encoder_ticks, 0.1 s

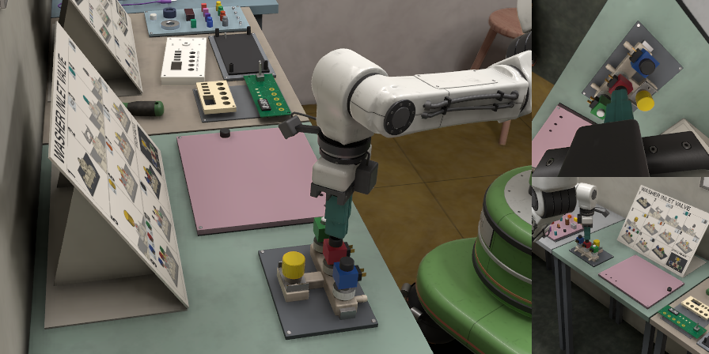R joints -54 46 61 75 -40 -99 -121, 847 138 99, 0 0 -100, 90 44 0, 0. Torso joints 553. Base. Camera 1449 757 744, -51 -66 -55, -80 60 2
1437,2574,2740,2901,1598,918,673,0,553,0,0,2048

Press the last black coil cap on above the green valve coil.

1440,2574,2743,2932,1593,897,651,0,554,0,0,2048
